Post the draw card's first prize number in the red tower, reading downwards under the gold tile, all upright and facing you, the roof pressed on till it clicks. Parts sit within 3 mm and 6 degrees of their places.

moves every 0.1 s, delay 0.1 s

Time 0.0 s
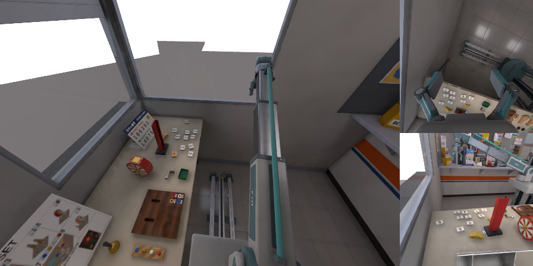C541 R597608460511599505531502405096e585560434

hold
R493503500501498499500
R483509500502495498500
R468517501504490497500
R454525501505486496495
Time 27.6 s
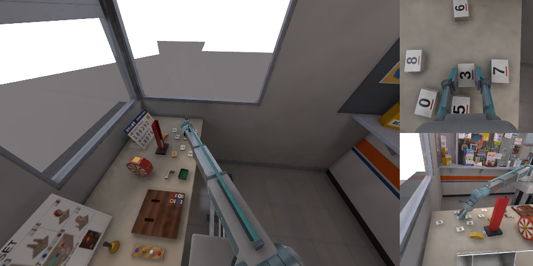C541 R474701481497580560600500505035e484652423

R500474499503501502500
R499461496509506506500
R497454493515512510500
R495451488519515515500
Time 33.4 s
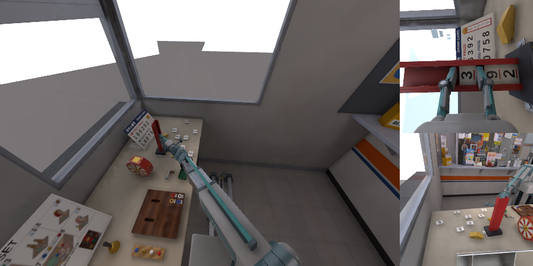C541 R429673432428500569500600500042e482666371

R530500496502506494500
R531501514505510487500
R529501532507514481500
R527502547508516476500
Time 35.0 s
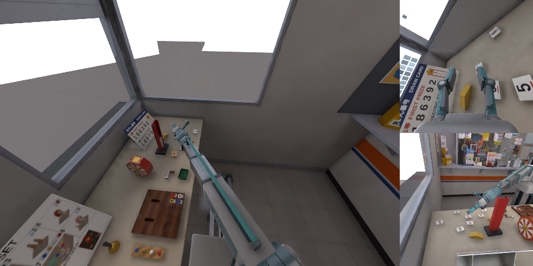C541 R455676471470533589573569499047e482652398

R519507563488497468500
R519509562486494469500
R518509562484492470500
R517511561483489472500
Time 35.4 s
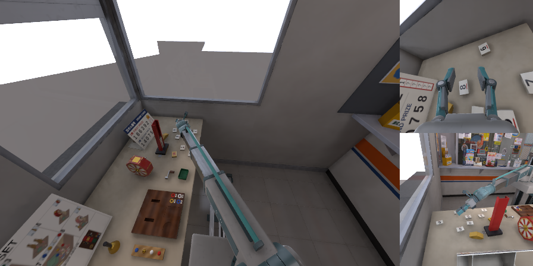C541 R461678490483552584591540494049e479646419

R517512560482487473500
R516515558482486477500
R515519555482487481500
R513521547486490486500
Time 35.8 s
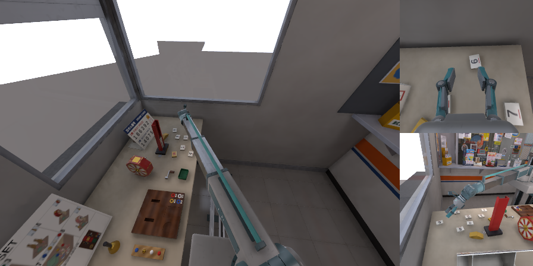C541 R466682508491570571599512501049e479640444

R509522535490493491500
R505519522
R503513511497499498500
hold
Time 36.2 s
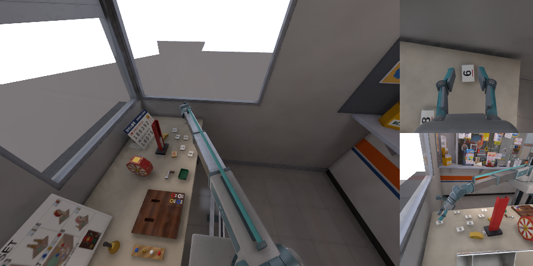C541 R469688521494579561600500510049e480641462

hold
hold
hold
R500509500
R501518500
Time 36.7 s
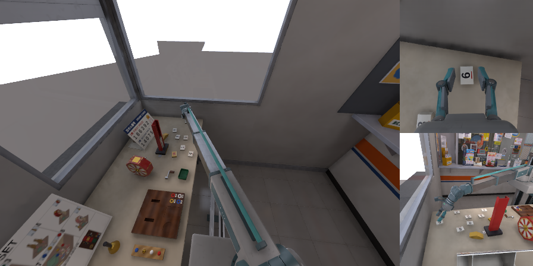C541 R470690522495580560600500509049e480642464

R501525500
R501527500
R500524500
R500519500
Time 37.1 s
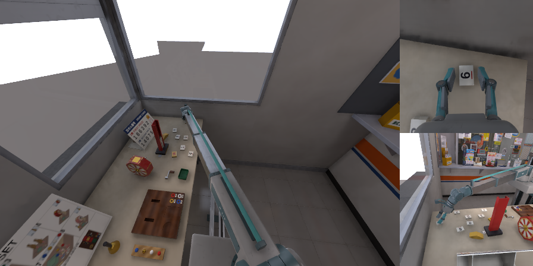C541 R470696522495580560600500509049e480648464

R500513500
hold
hold
R500501500500500500473
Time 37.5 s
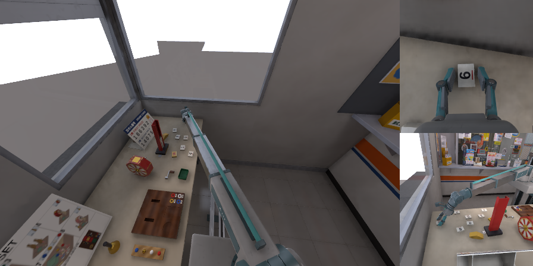C541 R470701522495580560600500509049e480652464

hold
hold
hold
hold
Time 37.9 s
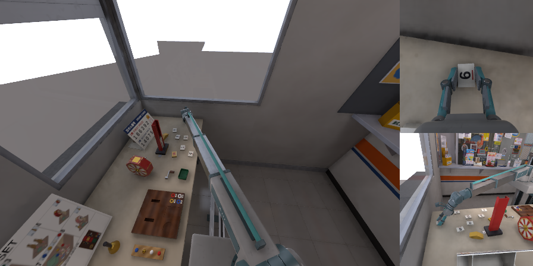C541 R470701522494580560600500509035e480652464

hold
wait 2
R500488499501500500500
R499475497502501501500
R498461492507506504500
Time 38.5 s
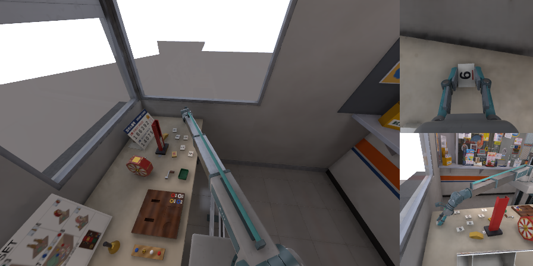C541 R470701522494580560600500509035e480652464

R496453485512511508500
R494450477517515512500
R493449470520517516500
R491451464521516518500
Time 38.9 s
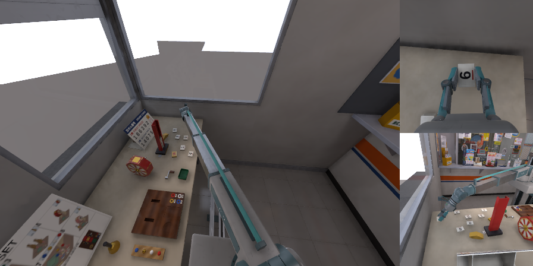C541 R469688519495574568600505501035e479644456

R489452460521515521500
R488453456520512523500
R487454454520510525500
R486456452519507526500
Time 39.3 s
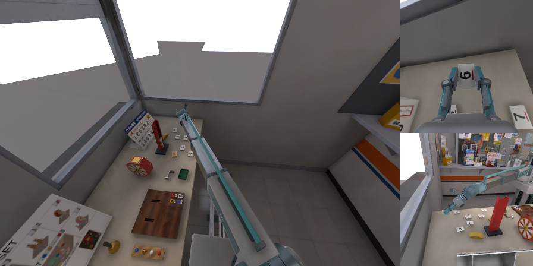C541 R466673507495556583596526488035e478639437

R485457450518504527500
R484458448516501528500
R483459447514498529500
R482460445512496530500
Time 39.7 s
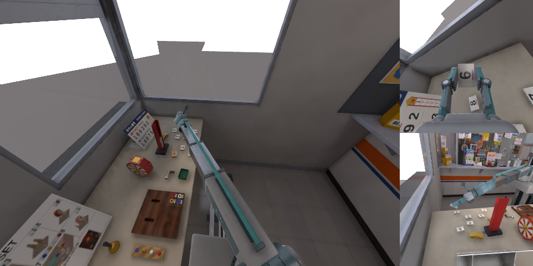C541 R462660493488536592584553490035e478637417

R482461445510493531500
R481462444508491531500
R480464445506489530500
R483471454504490524500
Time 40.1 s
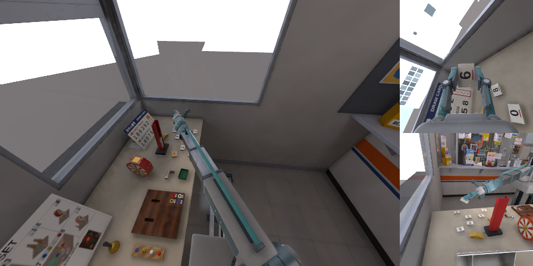C541 R456648476474519595563577502035e481635399

R487479466502492517500
R491486476501493512500
R492489482500494510500
R493490483500495509500
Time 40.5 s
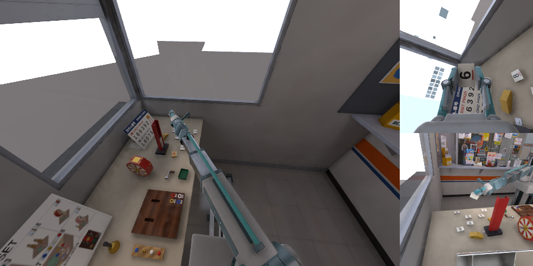C541 R451640464462509592544589510035e483633389

R493490484499495508500
R493489481499494509500
R488483471497490513500
R482477459495486517500
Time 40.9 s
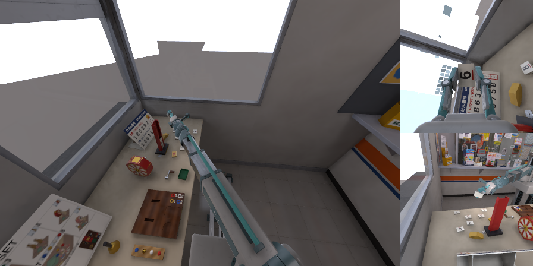C541 R449637459456505590535593512035e484632385

R475474449492482520500
R470474445490480521500
R465477448488479519500
R463481453488481516500
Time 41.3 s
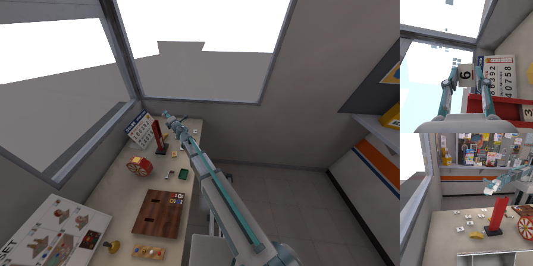C541 R443630445442501582516598510035e486629376

R466489466490485510500
R471495478494490506500
R481499489
R489500495499497501500
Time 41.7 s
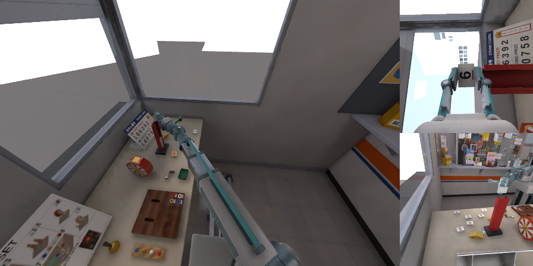C541 R432625433429500571501600501035e484625371

hold
R499500500
hold
hold
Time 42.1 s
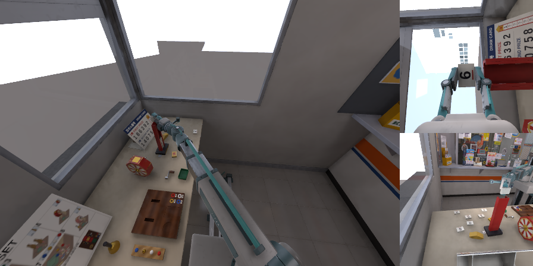C541 R429625432427500569500600500035e482625371

R500507500
R500514500500501500500
R500519500
R500520500
R500521500
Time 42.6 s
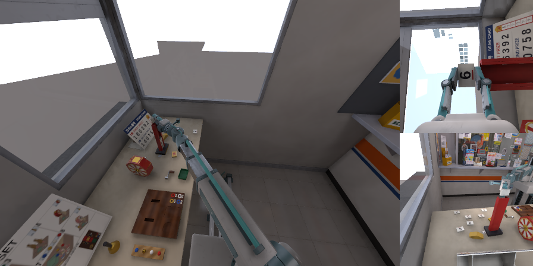C541 R429628432428500569500600500035e482628371

R500524500
R500532500
R500542500
R500549500
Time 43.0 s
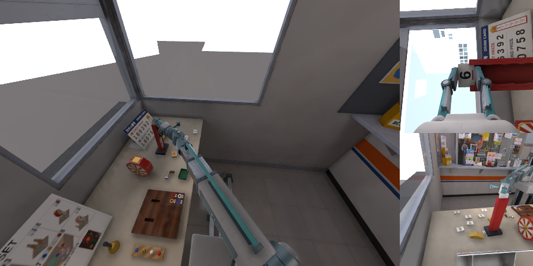C541 R429635432428500569500600500035e482634371

R500554500
R500555500
R500553500
R501546500
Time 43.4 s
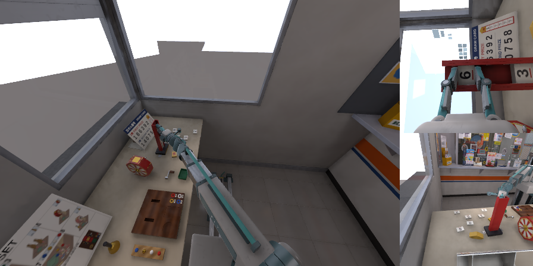C541 R429651432428500569500600500035e482647371

R500536500500500499510
R500523500500500499507
R500512500
hold
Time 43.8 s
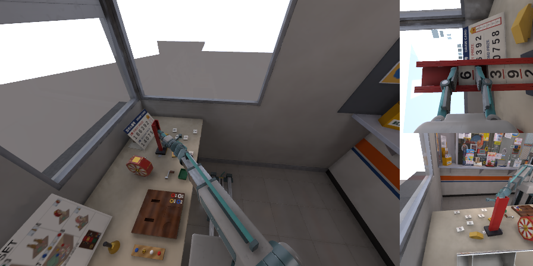C541 R429663432428500569500600500041e482657371

hold
hold
hold
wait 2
R507500493
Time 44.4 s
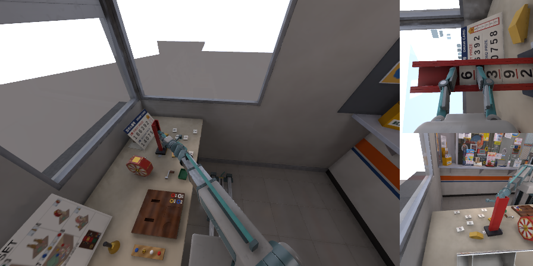C541 R429664432428500569501600500042e482658371

R514500487
R522501485501502498500
R526501490502505495500
R524504505504509489500
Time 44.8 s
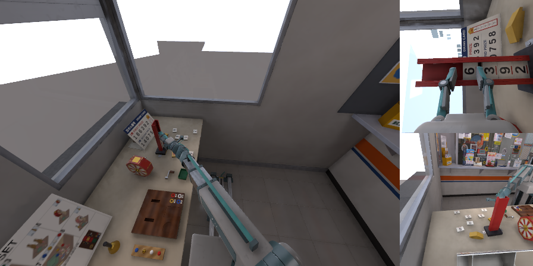C541 R433665429429501570501600501042e484658368

R519506520506513482500
R513508533507515476500
R509509539507515473503
R507509541506514471500
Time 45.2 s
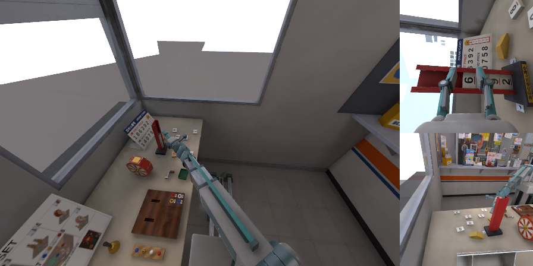C541 R439666435439508579520598505042e486656367

R506509541504513471504
R505507536502510474500
R504507530501508478500
R503505525499505481500
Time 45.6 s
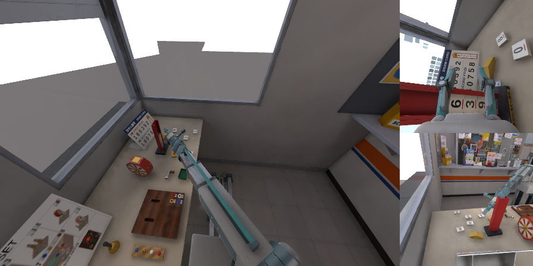C541 R441669446454520586548588505046e480653375

R503504522499504483500
R502506526497504480500
R503509532496504475503
R502511538495503471500
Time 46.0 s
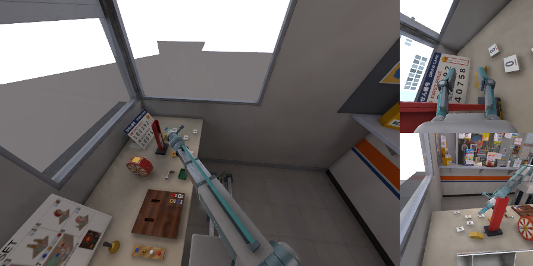C541 R442671454463530588564577501046e475650381

R503512540493502469500
R502513541491500469500
R502514540489498469500
R502514540487496470500
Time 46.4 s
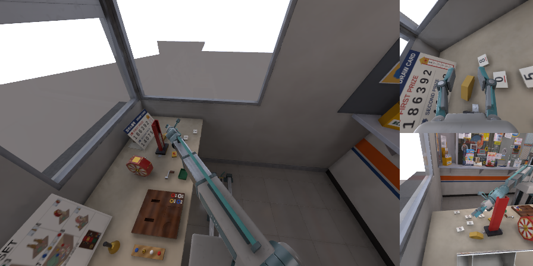C541 R443674466477546586585553495049e469645393

R502516538485494471500
R502517537483492472500
R501518536482490473500
R501521533482489476500
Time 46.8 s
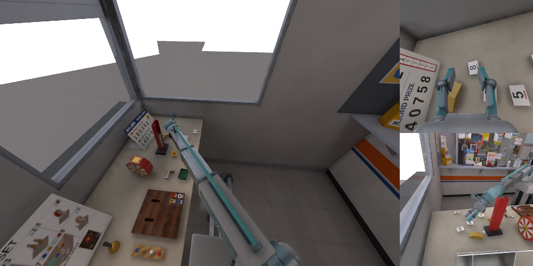C541 R444679478489564576597524494049e462641410

R500523530483489479500
R500524524486491485500
R500523517
R500518510495498495500
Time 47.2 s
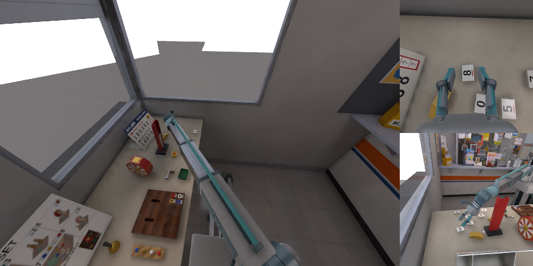C541 R444686487496578563600502503049e457639427

hold
R500505502499500499500
hold
hold
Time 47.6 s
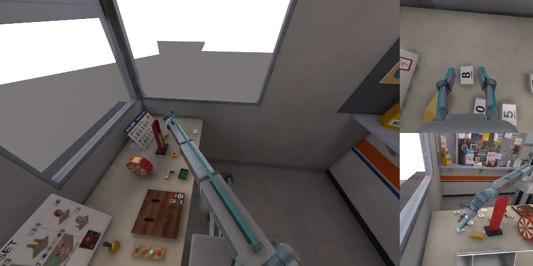C541 R444690488498580560600500504049e456642432

hold
R500509500
R501518499
R501525499
R500527500
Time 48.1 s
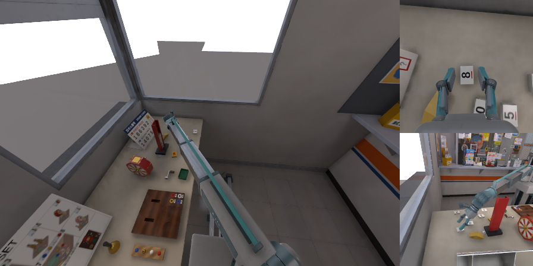C541 R444692488498580560600500504049e456644432

R500523500
R500520500
hold
R500507500
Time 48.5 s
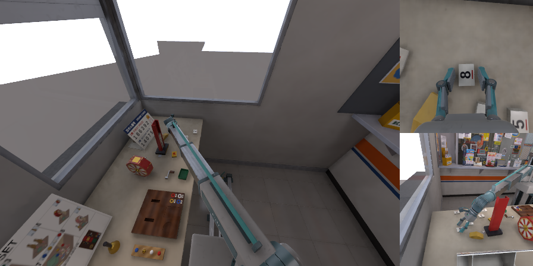C541 R444699488498580560600500504049e456650432

hold
R500501500500500500473
hold
hold
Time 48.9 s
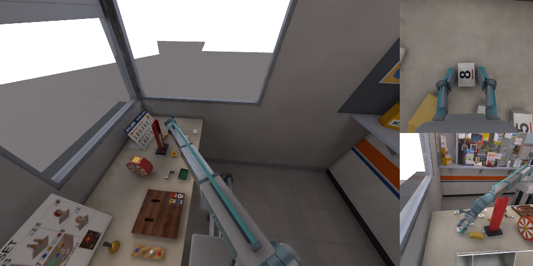C541 R444701488498580560600500504049e456652432

hold
hold
hold
hold
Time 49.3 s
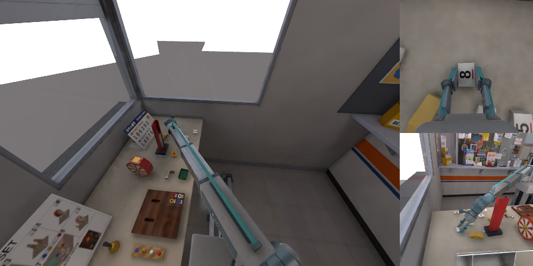C541 R444701488498580560600500504035e456652432

hold
R500488500501500501500
R500475499503501502500
R500462496508506507500
R500456492514510511500
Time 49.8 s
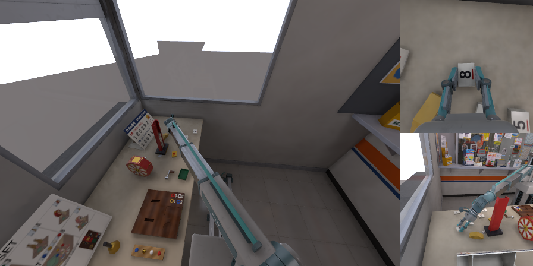C541 R444697488497579561600501503035e456650431

R500455488518513516500
R501454484521514519500
R501454480521513522500
R500454477520511524500
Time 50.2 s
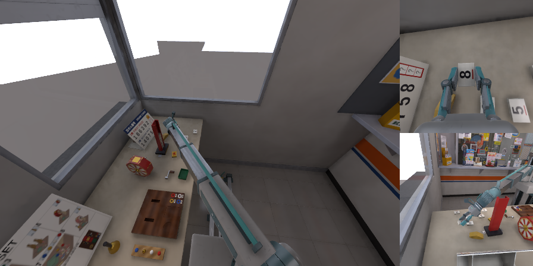C541 R444684485495566575598517492035e458644422

R500454474519509526500
R500454472518506528500
R500455469517504529500
R499456467516502530500
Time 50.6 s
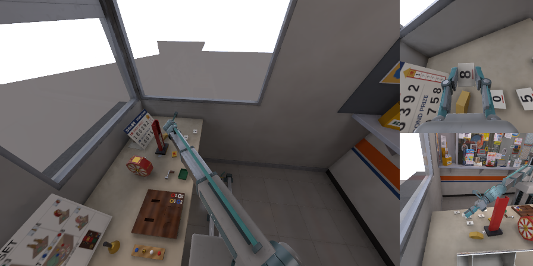C541 R444669477487547587589544489035e462641407

R498456465514499530500
R498456464512497531500
R497456462509494531500
R497456461507491532500
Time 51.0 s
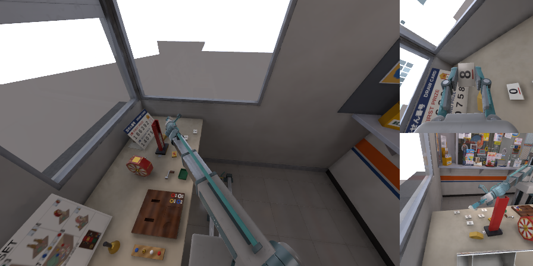C541 R444656467475527593571571498035e469638393

R496457460505489532500
R496457460503487531500
R495462463501487527500
R494467466499488522500
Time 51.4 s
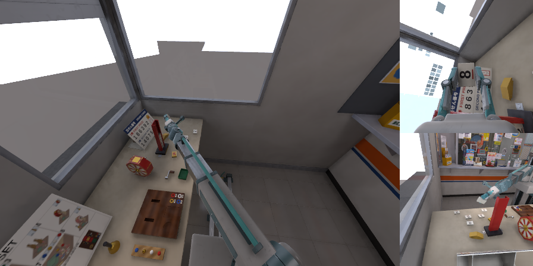C541 R442643455459511590543590508035e476635382

R494472470498488519500
R492471468495486519500
R488469463492483520500
R482470460489481520500
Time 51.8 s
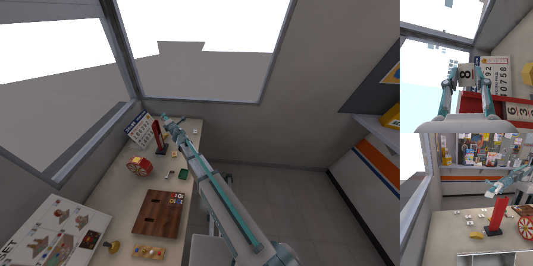C541 R440634445446503584522597511035e482631375

R476473461488480519500
R474481469489483514500
R474490480493487508500
R480496489
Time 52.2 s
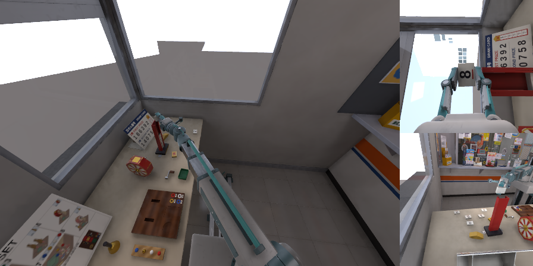C541 R433626434431500572502600502035e484626371

R487499495
hold
hold
hold
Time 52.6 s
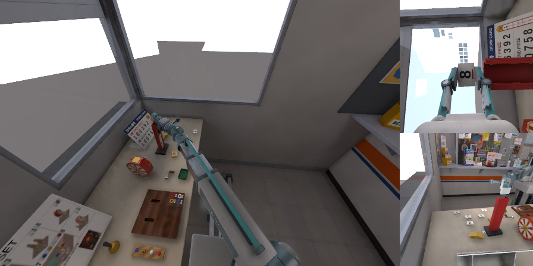C541 R429625432427500569500600500035e482625371

R500507500
R501513500500501500500
R501518500
R500520500
R500521500
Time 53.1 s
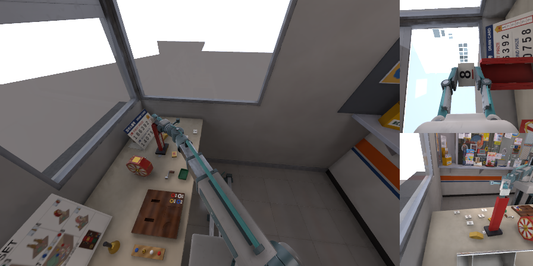C541 R429628432428500569500600500035e482627370

R500524500
R500531500
R500540500499500500500
R500547500
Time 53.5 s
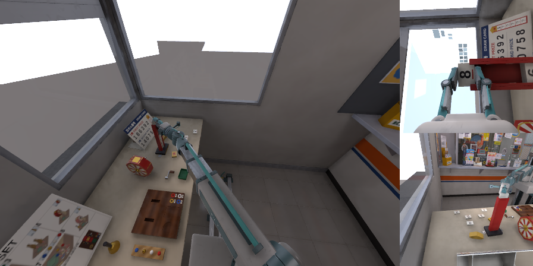C541 R429635432428500569500600500035e482633370

R500550500
R500545500
R500536500500500500510
R500524500500500500507
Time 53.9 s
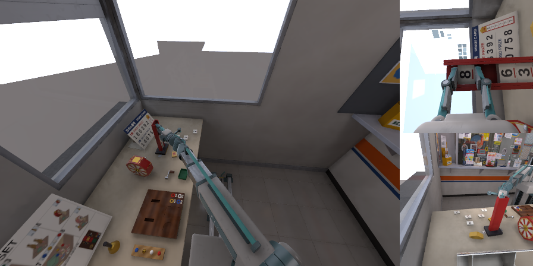C541 R429649432428500569500600500035e482645371

hold
hold
hold
hold
